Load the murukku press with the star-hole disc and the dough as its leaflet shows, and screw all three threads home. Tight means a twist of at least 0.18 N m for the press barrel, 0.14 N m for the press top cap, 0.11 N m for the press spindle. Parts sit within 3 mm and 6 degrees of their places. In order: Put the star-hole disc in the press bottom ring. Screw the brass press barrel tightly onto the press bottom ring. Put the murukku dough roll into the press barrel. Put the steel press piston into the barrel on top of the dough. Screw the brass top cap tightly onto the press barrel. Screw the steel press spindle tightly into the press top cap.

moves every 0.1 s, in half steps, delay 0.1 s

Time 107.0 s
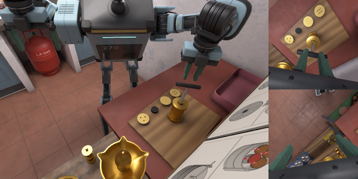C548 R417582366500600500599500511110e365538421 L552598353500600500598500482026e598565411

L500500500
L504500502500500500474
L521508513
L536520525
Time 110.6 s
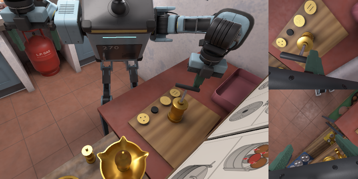C548 R417581366500600500599500511110e365538421 L560608349500600500596500473000e602571413

L445502452
L429502483499502498500
L433500522e484490490
L447502552498502501500e509488514
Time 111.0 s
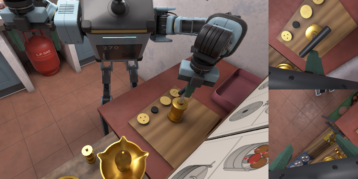C548 R417582366500600500599500511110e365538421 L548608342500600500596500471000e592571403

L482502569
L517502571500502500500
L549502553
L569502524501502502500
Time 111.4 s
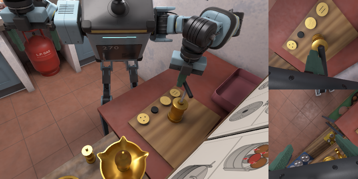C548 R417582366500600500599500511110e365538421 L547608356501600499595499470000e598570409

L571502486501502502500
L558502454e499504496
L526502434502502499500e476494473
L491502427
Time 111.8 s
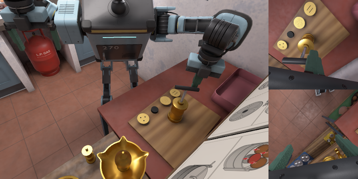C548 R417581366500600500599500511110e365538421 L560609350499600500595501469000e603573413

L457502442499502498500
L434500467
L427500506500502500500
L437502539500504500500
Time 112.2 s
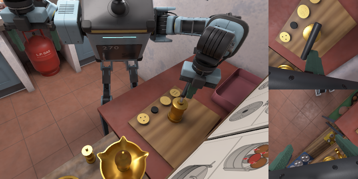C548 R417582366500600500599500511110e365538421 L552609341500600500595500468000e593571404

L467502564e523492525
L499502574e540492542
L520502559e540504539
L529502535e531506531
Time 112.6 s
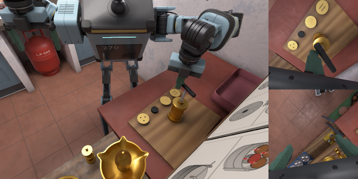C548 R417582366500600500599500511110e365538421 L545610354500600499594499466000e597570407

L525500518e521504522
L516500510e512506511
L508500504
hold
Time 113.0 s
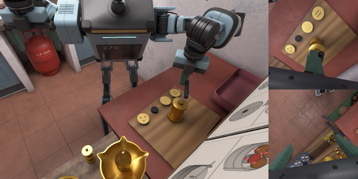C548 R417582366500600500599500511110e365538421 L549610358500600500594500466000e602571412

hold
hold
L487480497500502500534
L478462489500500500500
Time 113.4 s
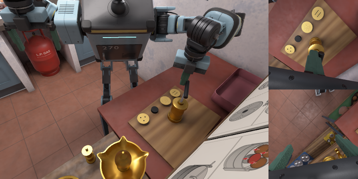C548 R417582366500600500599500511110e365538421 L549609358500600500594500466000e602572412

L497462471500494500500
L523474455500488500500
L529504460500490500500
L518532478500494500500
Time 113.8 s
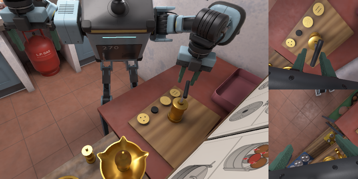C548 R417582366500600500599500511110e365538421 L550602351500600500596500471034e598569409

L507542489e507510502
L502536496e506510501
L500520500e504510499
Le503506500
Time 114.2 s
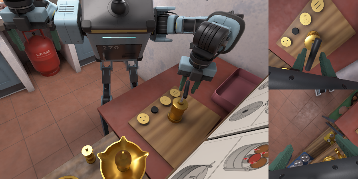C548 R417582366500600500599500511110e365538421 L552610349500600500596500472034e598571408

hold
hold
L500500500500500500474
L500500500
hold
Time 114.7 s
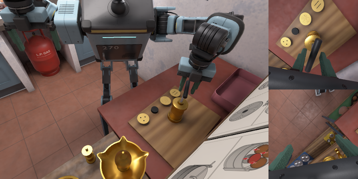C548 R417582366500600500599500511110e365538421 L552611349500600500596500472032e599572408

hold
L500500500500504500500
L502504499500532500500
L502508499499562498500
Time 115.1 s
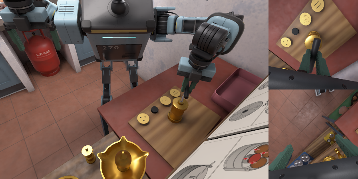C548 R417582366500600500599500511110e365538421 L551611349500600500596500471015e599572408

L502514499499576498500e503512497
L502520499499580498500e503512497
L500524500500578500500e504514499
L500524500502576499500e503514497
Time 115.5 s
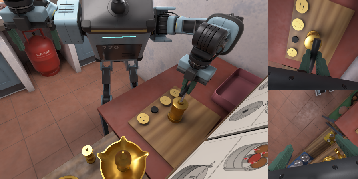C548 R417581367500600500599500511110e365538421 L551611349500600499568499427015e599574408

L500522500502578499500e502514496
L500520500502578499500e502514496
L501520502502576499500e501514494
L501520502502578499500e502514496
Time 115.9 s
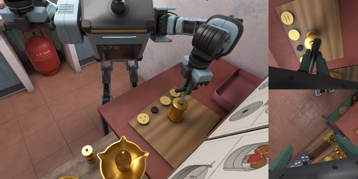C548 R417582367500600500599500511110e365538421 L552612349500600499517499401015e599575407

L500520503502578499500e503516497
L500518503502578499500e502516496
L501518502503580497500e502510499
L502516499500580497500
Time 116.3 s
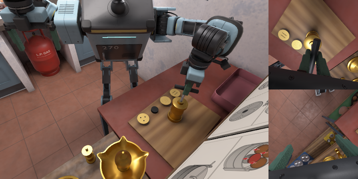C548 R417582367500600500599500511110e365538421 L551612349499600499461499408016e600577407

L500516500500580497500
L500516500502576499500
L500516500502548499500
hold
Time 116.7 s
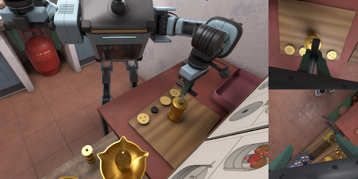C548 R417582367500600500599500511110e365538421 L551612349500600499418499443016e599579406

hold
L500508500503504500524
L500500500
hold
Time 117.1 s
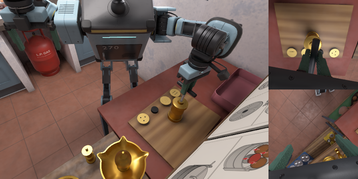C548 R417582366500600500599500511110e365538421 L551613349500600500414500449024e599579406

L501490502
L501472502e495476504
L500448503e491456508
L497430521e494452515
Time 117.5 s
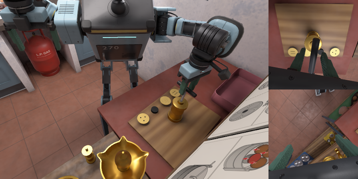C548 R417581366500600500599500511110e365538421 L552610349500600501413500450040e599577406

L493426545e503460523
L490446573e519474536
L490472591
L494486580
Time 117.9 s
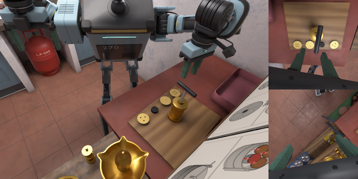C548 R417582366500600500599500511110e365538421 L550595358500600500413500450040e600568411

L495492556
L497498528
L499500508
hold
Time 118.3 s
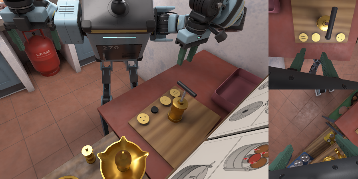C548 R417581366500600500599500511110e365538421 L550593371500600500413500450040e604568417

hold
hold
hold
hold
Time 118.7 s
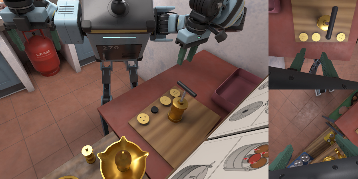C548 R417582366500600500599500511110e365538421 L550593371500600500413500450040e604568417

hold
hold
hold
